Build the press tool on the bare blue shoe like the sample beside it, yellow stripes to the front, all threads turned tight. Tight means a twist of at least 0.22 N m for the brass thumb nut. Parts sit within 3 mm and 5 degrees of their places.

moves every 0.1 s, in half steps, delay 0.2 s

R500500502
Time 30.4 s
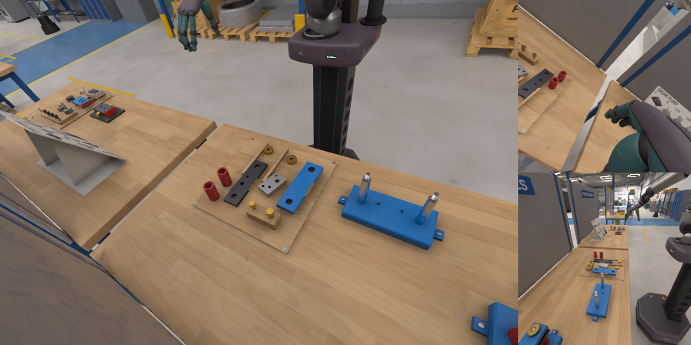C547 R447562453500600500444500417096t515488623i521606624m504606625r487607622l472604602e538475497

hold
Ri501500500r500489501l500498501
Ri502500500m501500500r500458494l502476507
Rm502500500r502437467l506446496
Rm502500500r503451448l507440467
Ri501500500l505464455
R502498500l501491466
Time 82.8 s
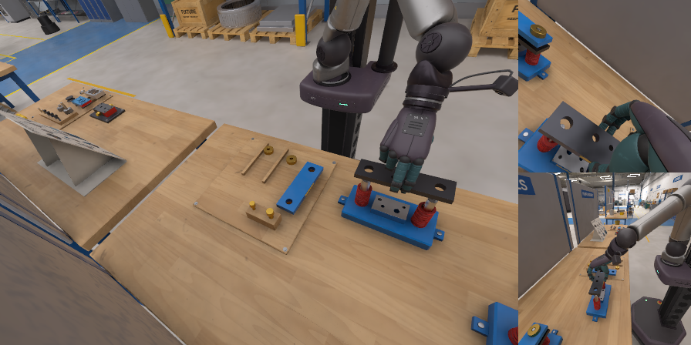C547 R558605331500600499446499416044t514518624i524576625m506577625r490543556l478542551e567515437

R500508502503502504500
R502520502
R502528502
R500530504
R500528504
R500530504
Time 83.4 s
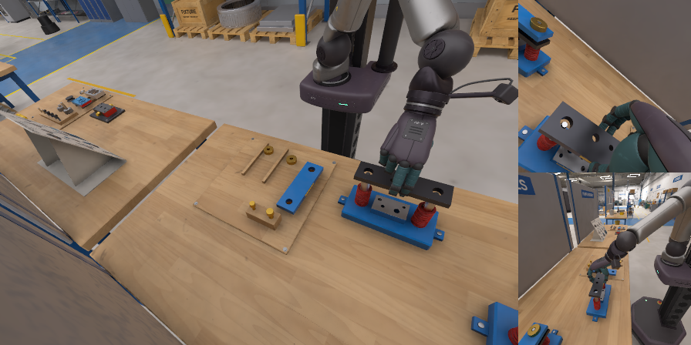C547 R558608331498600501446499416044t514518624i524576625m506577625r490543556l478542551e568517435

R500536504
R498538504
R500530502
R500514504
hold
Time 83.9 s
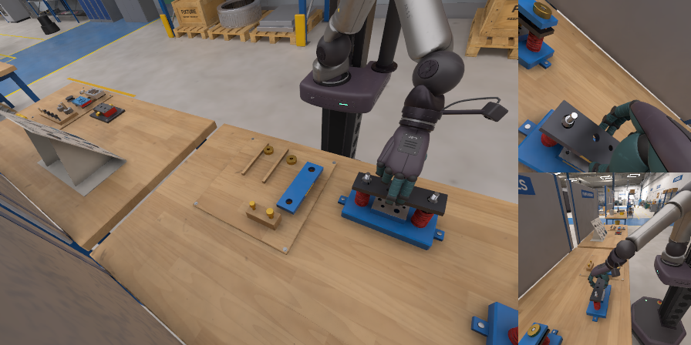C547 R558617331498600501446500416044t514518624i524577625m506577625r490543556l478542551e570519432

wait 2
R500498502t503528493i499486498m499486496
Rt501511499i500495500m500494499
Rt500499500i500501500m500501500
Rt500497500i500503500m500503500
Rt500496500i500505500m500505500
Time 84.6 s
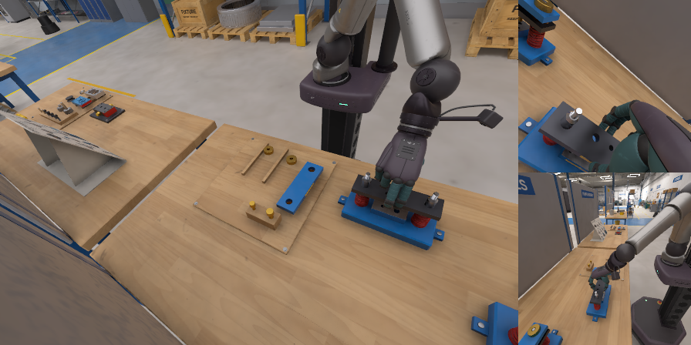C547 R558619331498600501446499416045t514517624i524577626m506577625r490543556l478542551e571520431

Rt500490500i500509500m500509500r500500503l500499501
Rt500493500i500505500m500505500r500500504l500498505
Rt501497500r500499503l500499504
R498498504r500498506l500500504
R498478504l501499504
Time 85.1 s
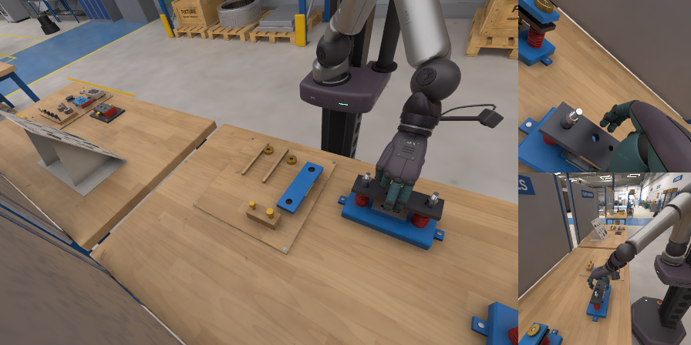C547 R558619331498600501446499416063t514508625i524586626m506586625r490543559l478540553e571520431

R496454503t500501500r500500502l501499504
R484424502r500500502
R465408504
R433414504
R405436507r500499501
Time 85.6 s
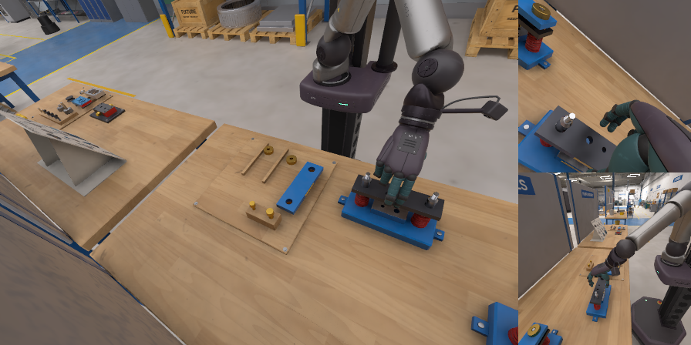C547 R558613331498600501446499416062t515508625i524585626m506585625r490541564l479539559e569518433

R382466506500500498500
R374490507
R372510507
R374522507
R372530507498500500500
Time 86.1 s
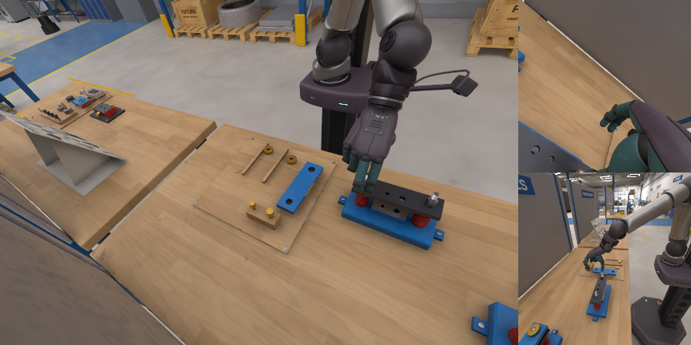C547 R538601332498600501446500416062t515509625i524585626m506585625r490540566l479539559e559514437

R374534507
R374536507498500498500
R376538507
R376540507
R382542508
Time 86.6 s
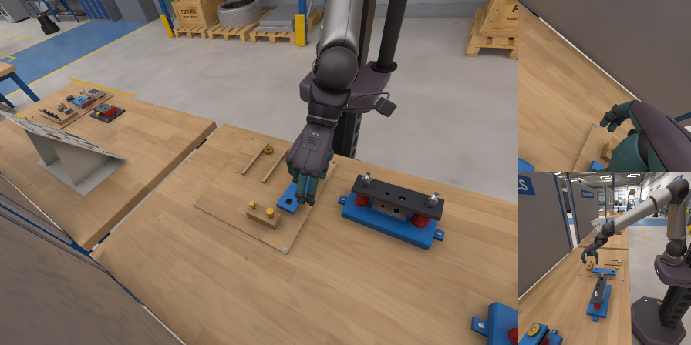C547 R511608332499600501446500416062t515509625i524585626m506585625r490540566l479539559e548516432

R401542506498500500500
R425540507
R455528505
hold
hold
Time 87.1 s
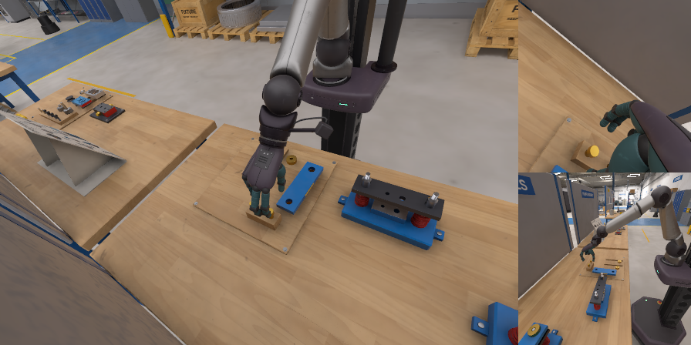C547 R488617333500600500446500416062t515509625i524585626m506585625r490540566l479539559e534521427

hold
hold
hold
R500514502t500510500i500490500m500489500
R500530502t500511500i500489500m500488500
R500544502t500511500i500489500m500488500
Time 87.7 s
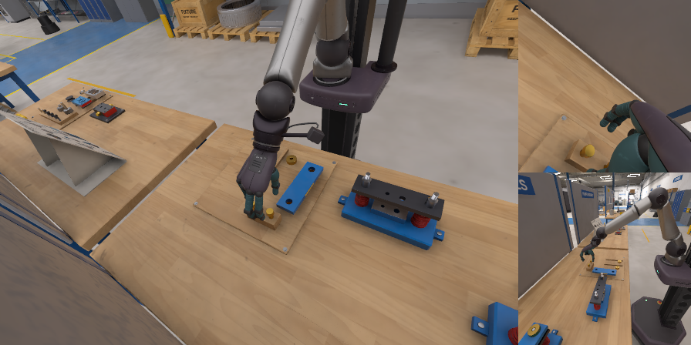C547 R485619333500600500446500416061t515509625i524585626m506585625r490540566l479539559e532522426

R500542502t500503500m500495500
R500534504t500503500i500496500m500497500
R500524504t500501499
R500514504t500509498i499494499m500495499r500500498l500500499
Rt500503499i500498499m500498499r500501500l501500500
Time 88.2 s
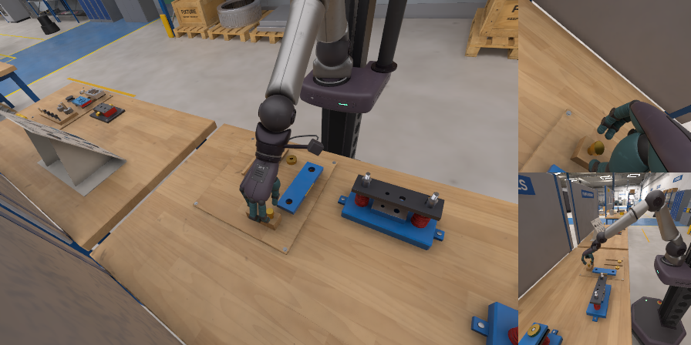C547 R485627333500600500446500416035t515521625i524571626m506571625r490540566l479539559e531524423

Rt500500501i500501500m500501500r500500501l500500501
Rr500500501
hold
Rt500506500i500495500m500495500
Rm500495500
Rt500506500i500495500m500495500
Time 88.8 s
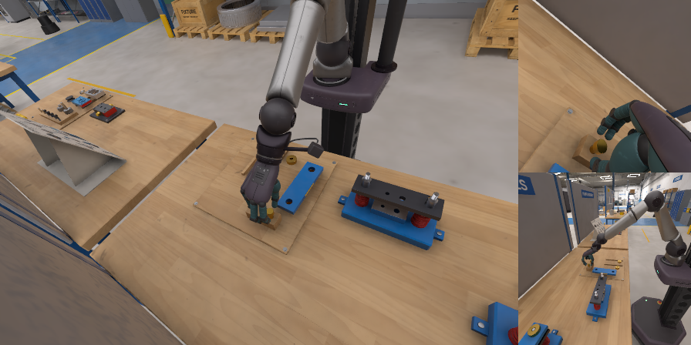C547 R485628333500600500446500416032t515523625i524570625m506570625r490540566l478539560e531525422

Rt500505500i500495500m500495500
Rt500505500i500495500m500495500
Rt500505500i500495500m500495500
Rt500500499m500495500
Rt500504498i500498499m500499499
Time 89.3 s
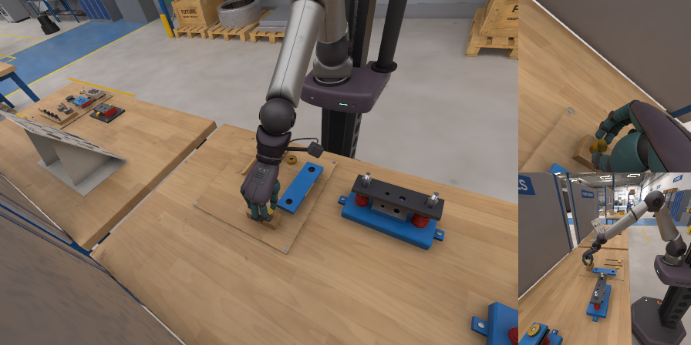C547 R485628333500600500446500416016t515531625i524562626m506562625r490540566l478539560e531525422

Rt501510497i499497498m500498498r500500498l501500498
Rr500500497
R500496504r500500497l501500497
R500480502t500508498i499496499m500497499r500500497
R500460502t500507498r500500497l501500497
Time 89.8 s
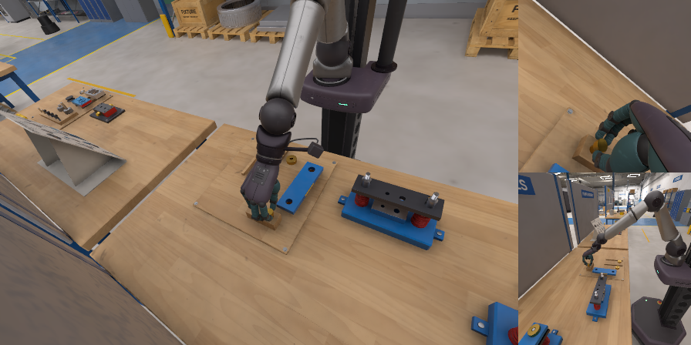C547 R485628333500600500446500416013t515533624i524561625m506561625r490540565l479539558e531525422

R500444502r500500497
R502440504
R520440502r500501498l500501498
R542442499
R577446495
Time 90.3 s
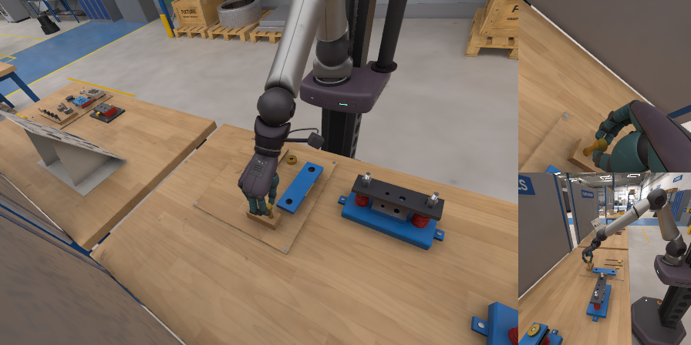C547 R485621333500600500446500416013t515533624i523561625m507561625r490540560l479539555e532522425

R603452494t501507498r499501498l500501499
R620456494
R626460495
R626462493
R626464495
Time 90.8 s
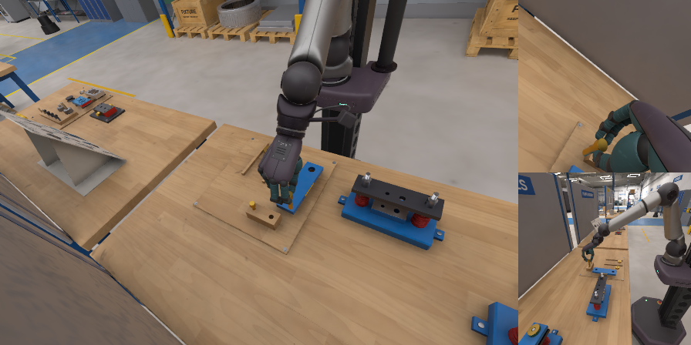C547 R501610332500600500446500416013t515533624i523561625m507561625r490541558l479541553e543517430

R626466493
R626466495
R628470493
R628474493
R628482493
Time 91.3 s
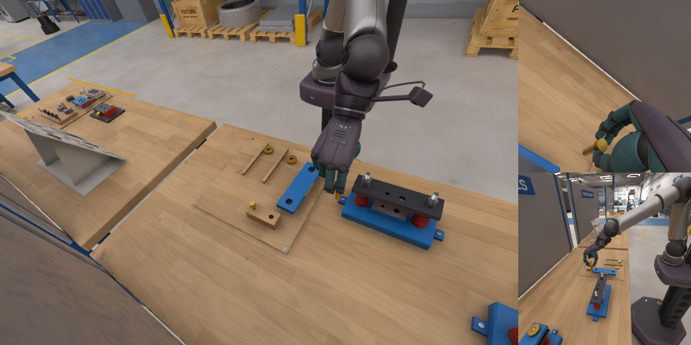C547 R529603330500600500446500416013t515533624i523561625m507561625r490541558l478541552e556515435

R624492495
R603510496
R573524499
R538524501
hold
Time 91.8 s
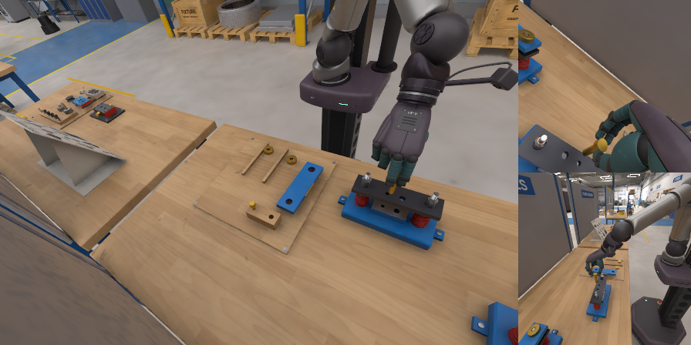C547 R555600329500600500446500416013t515533624i523561625m507561625r490541558l478541552e565515436

R504502502500498498500
Rm499496498r500501499
hold
hold
R500500502
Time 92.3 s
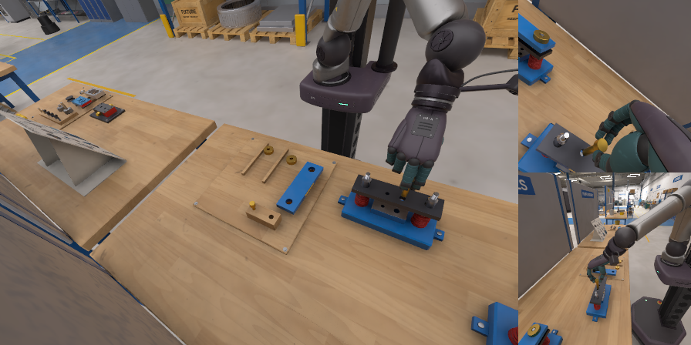C547 R560603328500600500446500416013t515533624i523561625m506561625r490541558l478541552e567517435

R498504502
R498510502
R498512502
R500514502
R500512504
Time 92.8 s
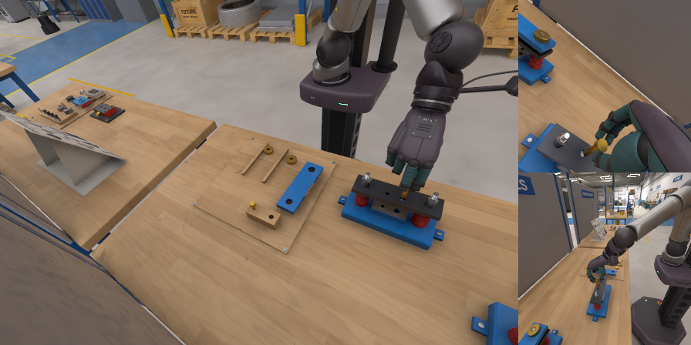C547 R560604328500600500447500415013t515533624i523561625m506561625r490542557l478541552e567517434

R500508504
hold
hold
hold
R500508504496502503500
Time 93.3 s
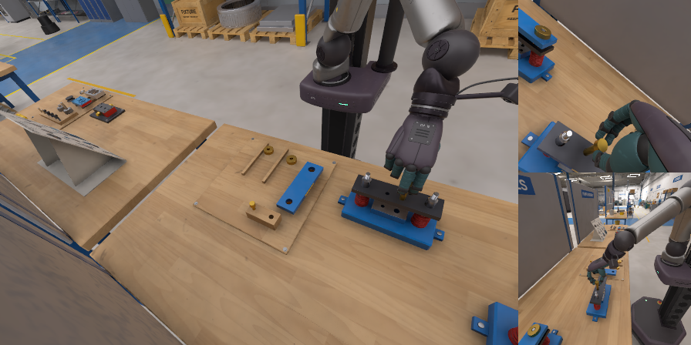C547 R560607328500600500447500415013t515533624i523561625m506561625r490542557l478541552e568517433

R501518506494502503500
R503534506494500503500
R502542504
R500544504
R498534504
R500520504
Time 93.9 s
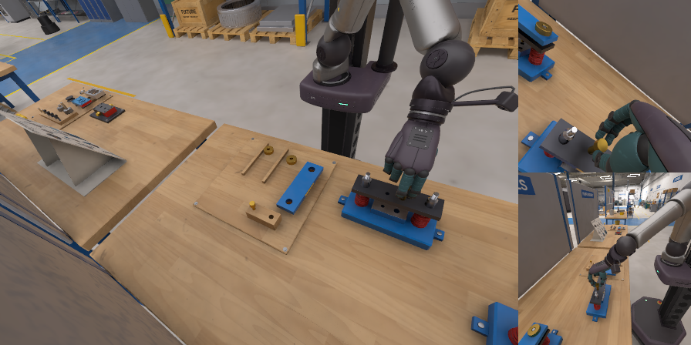C547 R561612328499600497446497416013t515533624i523561625m506561625r490542557l478541552e571518433

hold
hold
hold
Rt500503499i500498499m500498499
Rt500499500i500499500m500499500
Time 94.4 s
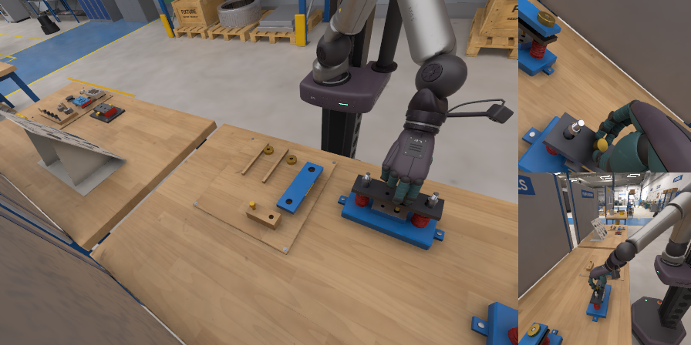C547 R560616328499600497446497416013t515533624i523561625m506561625r490542557l478541552e572520431

Rt500498500i500502500m500502500
Rt500496500i500504500m500504500
Rt500492500i500508500m500508500r500500502l500500502
Rt500491500l500500503
Rt500492500r500499506l500499503
Rt500494500i500501500r500500504l500500503
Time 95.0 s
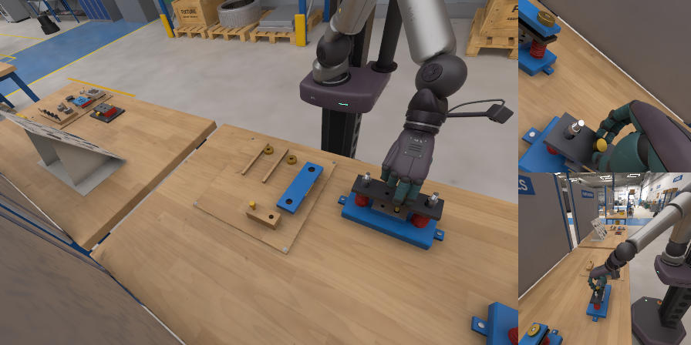C547 R560616328499600497446497416022t515529624i524566625m506566625r490542558l478541553e572520431

R500486502t500496501r500501503l500500502
R498464504m501500500r500500502l500500502
R481442506t500500501
R452428510500502500500t500503500
R420432513502504500500r500499501
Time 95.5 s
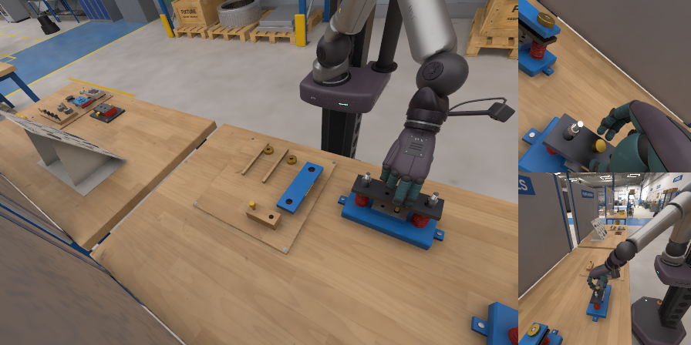C547 R561615328499600497446497416035t515520625i524570625m506570625r490542563l478541557e571519432

R395450518502506500500t500503500l501499501
R381472520r500499501
R375488521500506500500t500501500r500500501
R371498521500506498500r500500501l500499501
R371506521
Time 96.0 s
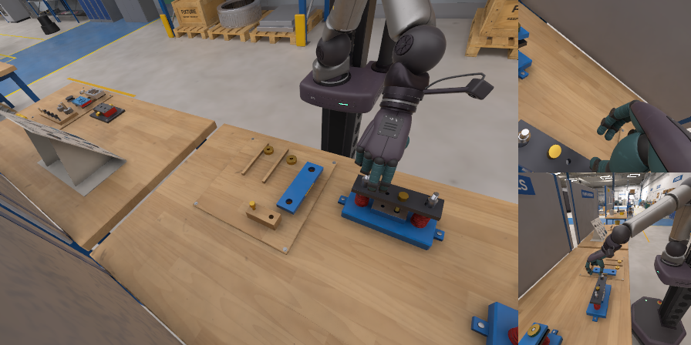C547 R544603331498600498444497417031t515524625i524570625m507570625r490540565l478540559e563515437

R371510521500506500500
R373512521500506500500
R375516521502506500500
R373520521502506500500
R373522521
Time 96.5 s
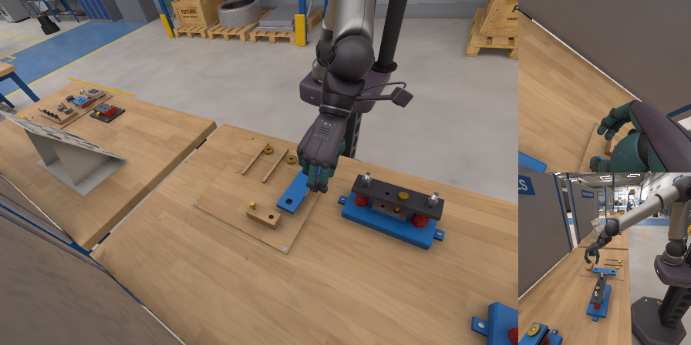C547 R517604334499600498441498419031t515524625i524570625m507570625r490540566l478539560e553514436

R373524521500506500500
R377530521500506498500
R379538522500506498500
R395544518
R422548515500504500500
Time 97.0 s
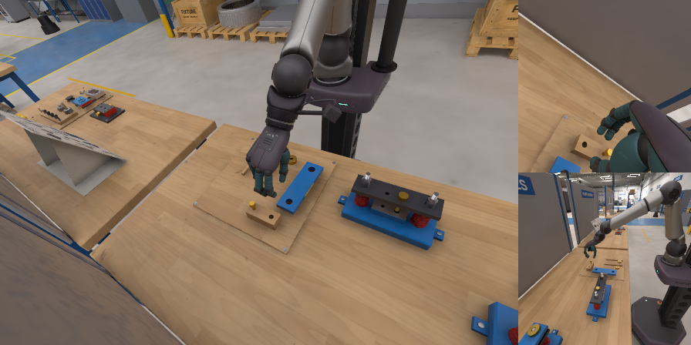C547 R489609338500600500438500422031t515524625i524570625m507570625r490540566l478539560e540517432

R454542511
R479526506
hold
hold
hold
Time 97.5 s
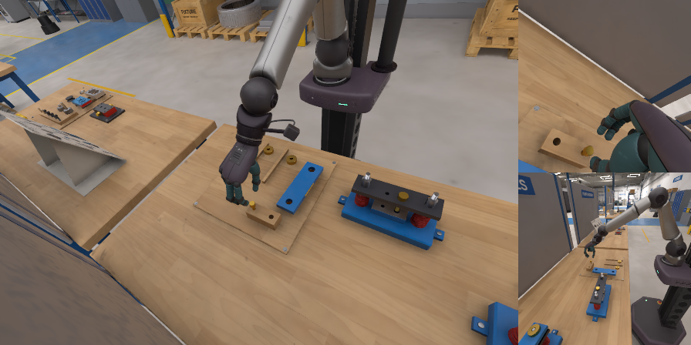C547 R473619341500600500435501424031t515524625i524570625m507570625r490540566l478539560e530521428

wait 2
R500514502
R500530502
R500542504
R500542504
R502534504
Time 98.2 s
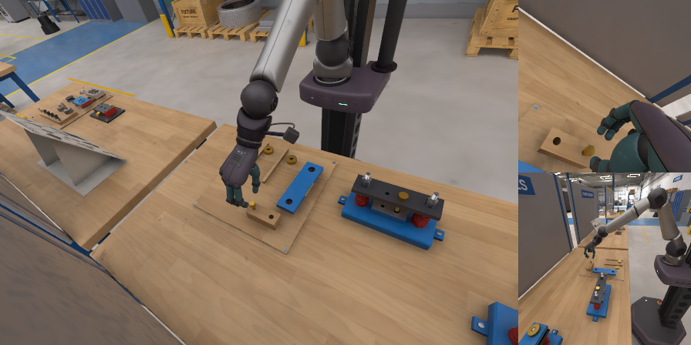C547 R473621341500600500436500424031t515524625i524570625m507570625r490540566l478539560e530522426

R502526502
R500514502
hold
hold
hold
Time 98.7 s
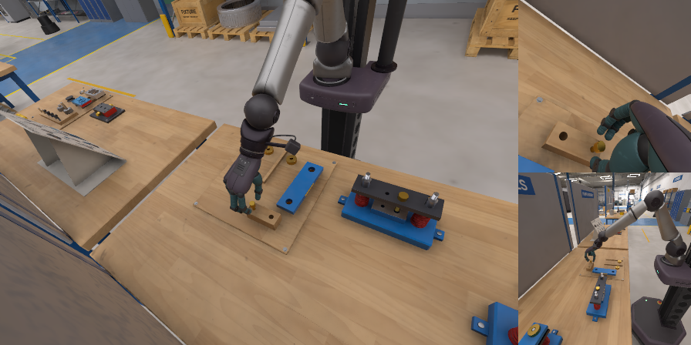C547 R474628341500600500436500424031t515524625i524570625m507570625r490540566l478539560e529524423

hold
Rt500506500i500495500m500496500
hold
Rt500506500i500495500m500496500
Rt500505500i500495500m500496500
Rt500505500i500495500m500496500
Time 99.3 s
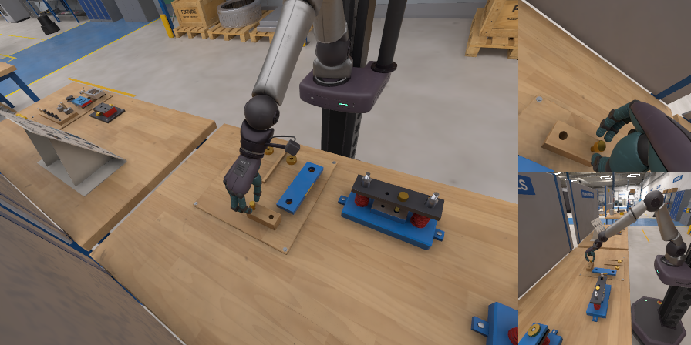C547 R473628341500600500435500424022t515529625i524565625m507566625r490540566l478539560e529524423

Rt500505500i500494500m500495500
Rt500505500i500494500m500495501
Rt500501499i500498499m500495500
Rt500500499i500500499m500497500
Rt501508498i499496499m500499499r500500499
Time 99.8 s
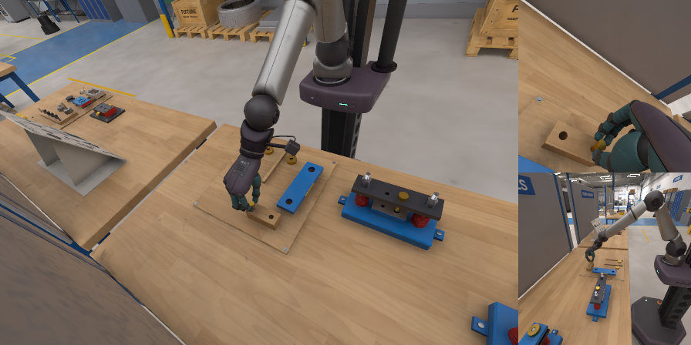C547 R473628341500600500435500424010t515534625i524559626m507560626r490540566l478539560e529524423

Rt501511497i499495499m499499498r500500497l501501498
Rt500508498i499496499
R500488502m500497499r500500497l501500497
R500468502r500500497l500500498
R500448502i499495499l500500498
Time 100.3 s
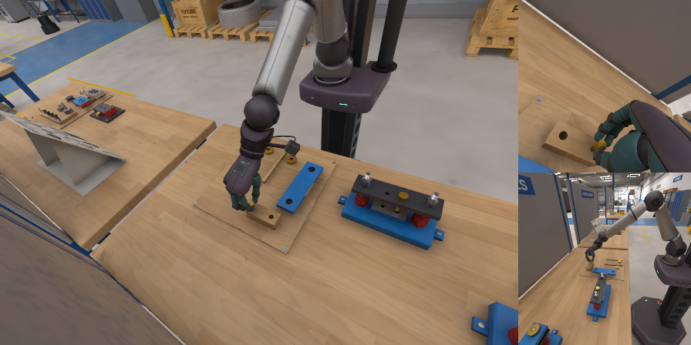C547 R473628341500600500435500424009t514535624i524559626m506559625r490540563l479539558e529524423

R500438504
R512432501t501507499r500501498l500501498
R532428500500502500500
R563428495500504500500
R593436493500508500500
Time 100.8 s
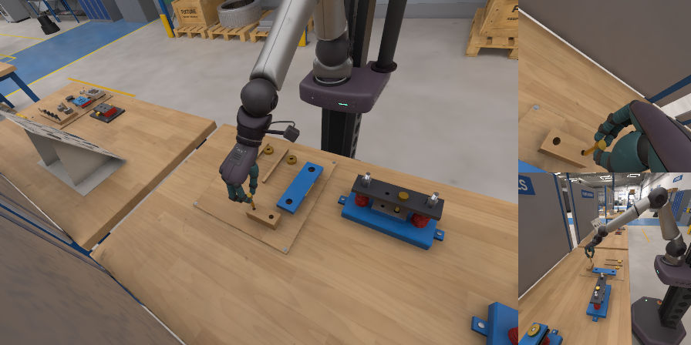C547 R474617341500600500435500424009t514535625i524558626m507559625r490541560l478540554e531521427

R618448490500510500500
R630456487500510500500
R634462488500510500500
R634468488500510500500
R636472488500510500500
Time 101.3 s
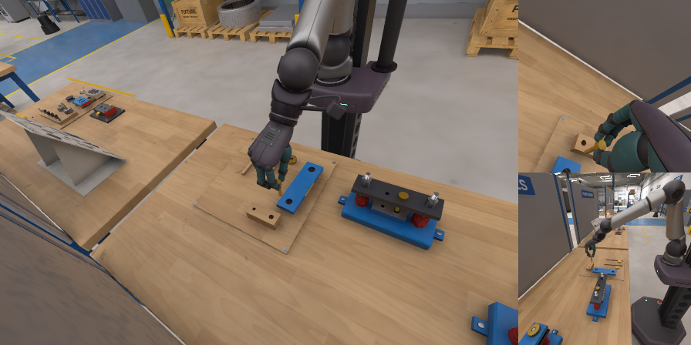C547 R496605338500600500431500428009t514535625i524558626m507559625r490541559l478540554e545516433

R636474488500510500500t502507498
R636476488500510500500
R636480488500512500500
R636486488500512500500t502508497r500501499
R638496488500510500500i499495498l500500499
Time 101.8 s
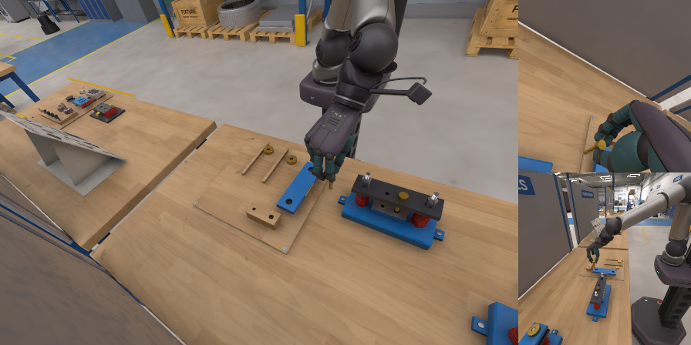C547 R526600335500600500426500433009t515535625i524558626m507559625r490541559l478540554e559514437

R622508489500508498500t502509497
R595526493500508498500r500501499l500501499
R559528497
R528520499i499494498
R508506501500500500500
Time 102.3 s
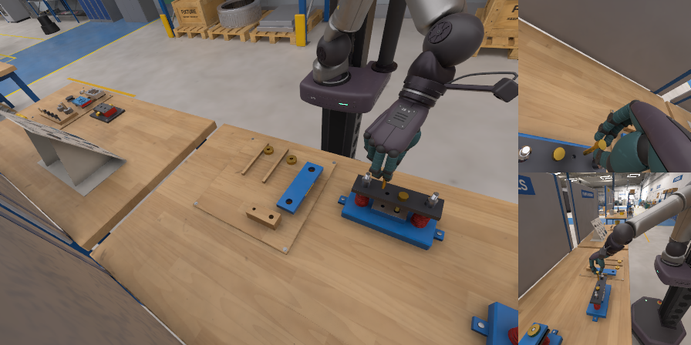C547 R552601333500600500421500439008t515535624i524558626m507559625r490542558l478541553e570517435

hold
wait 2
R500500502
R500504502
R500508502
R500510502
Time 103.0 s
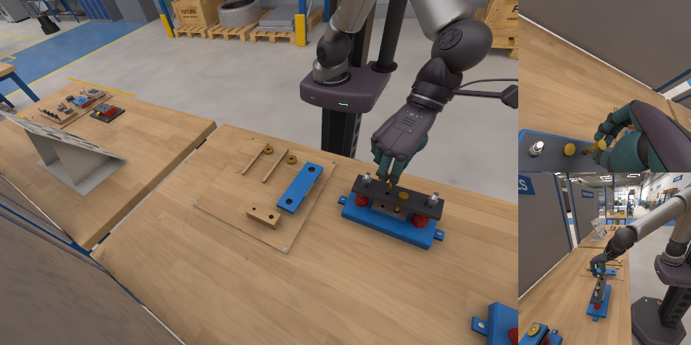C547 R554603332500600500421500439008t515535624i524558626m507559625r490543558l478541553e572518434

R500512502
R500512502
R500510504
R500506504
Rt502508498m500496498
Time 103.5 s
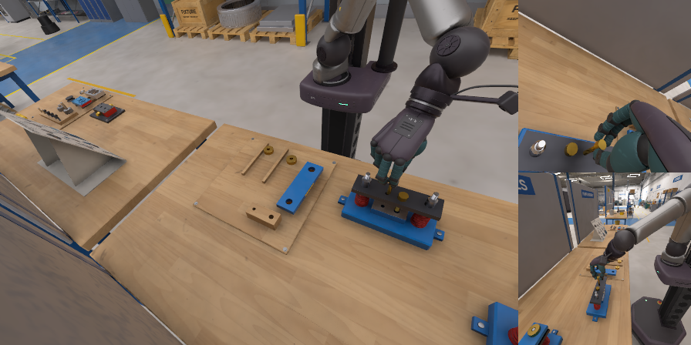C547 R554605332500600500421500439008t515535624i524558626m507559625r490543558l478541553e573519433

hold
hold
R500490504
R500480504
R500478502
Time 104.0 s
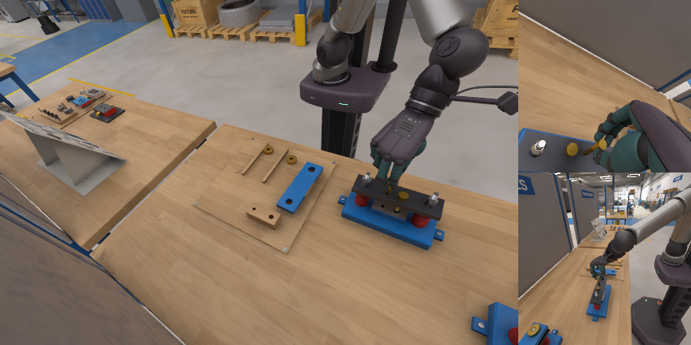C547 R554606332500600500421500439008t515535625i524558626m507558625r490543558l478541553e573519433

Rt501508498i499495499m499498499
hold
hold
Rr499499500
hold
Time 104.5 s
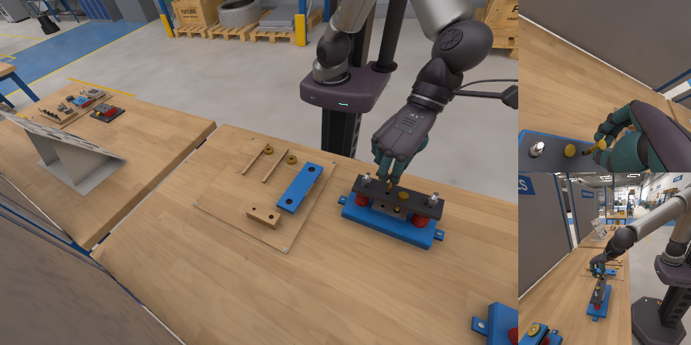C547 R554603332500600500421500439008t515535625i525558626m506559625r490543558l478541553e572518434

R500502502
R500506502
R500510502i498494498
R500510502
R500512502r500501500
R500512502t502508498
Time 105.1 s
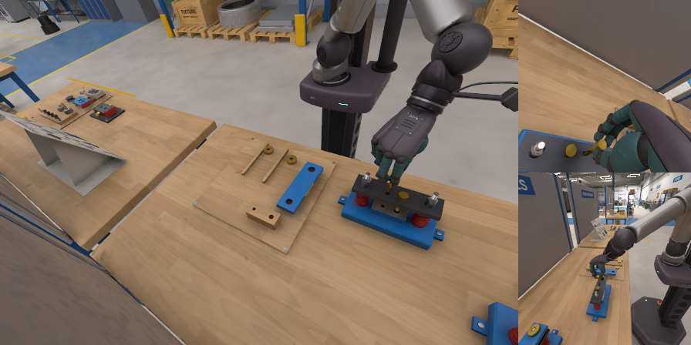C547 R554604332500600500421500439008t515535625i524558626m506559625r489542558l478541553e572519433

R500510502
hold
hold
R500498504
hold
